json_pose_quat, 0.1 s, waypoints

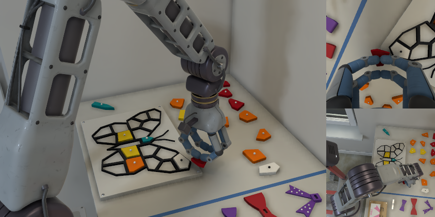R 714 210 847, 0 -1 -100, -58 82 0, 0, tips 18 -8 130, 18 7 131, -18 6 130, -18 -6 130. Base. Camera 411 -519 1468, 23 82 -52, 95 -30 -5
{"arm": {"position": [0.714, 0.210, 0.847], "rotation": [0.000, 0.302, -0.953, 0.003], "gripper": 0.000, "thumb": [0.018, -0.008, 0.130], "index": [0.018, 0.007, 0.131], "middle": [-0.018, 0.006, 0.130], "ring": [-0.018, -0.006, 0.130]}, "base": [0.000, 0.000, 0.000]}

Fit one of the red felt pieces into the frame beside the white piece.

{"arm": {"position": [0.668, 0.237, 0.846], "rotation": [0.001, 0.514, -0.858, 0.000], "thumb": [0.018, -0.005, 0.129], "index": [0.018, 0.002, 0.128], "middle": [-0.018, 0.002, 0.128], "ring": [-0.018, -0.002, 0.128]}}
